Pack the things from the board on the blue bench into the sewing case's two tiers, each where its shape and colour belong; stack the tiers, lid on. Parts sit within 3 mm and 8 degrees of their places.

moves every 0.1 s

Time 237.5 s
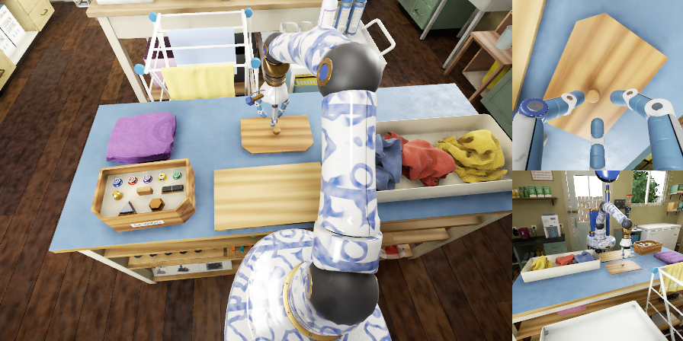C557 R516657410500600500493500600039t500473647i524513646m476513647e536561339

R509522506
R503513502
R500505500500501500500
hold
hold
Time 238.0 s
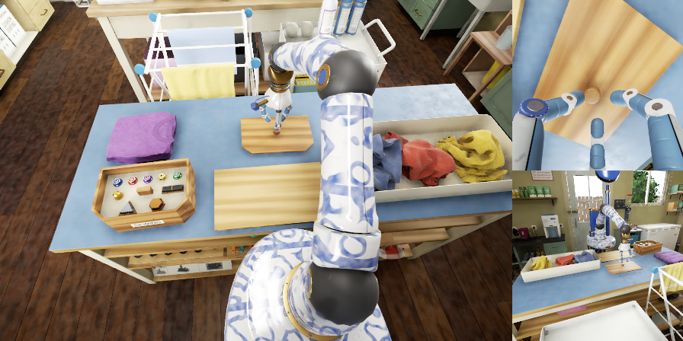C557 R518663412500600500493500600039t500473647i524513646m476513647e537565341

hold
hold
R503505497
R506511495501499500500e508501500
R506518496
R503520498
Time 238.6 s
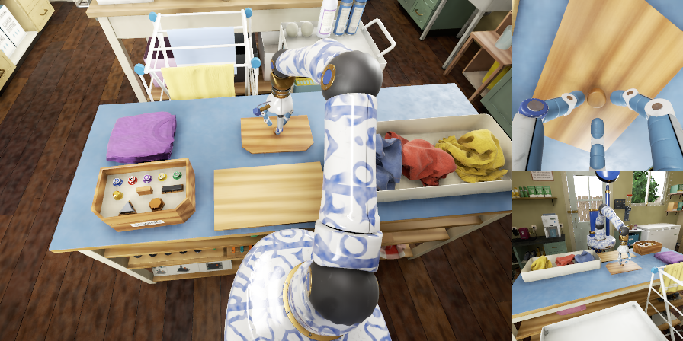C557 R520668411500600500493500600039t500473647i524513646m476513647e539565341

R500518499
R500512500
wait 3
R500500500
hold
hold
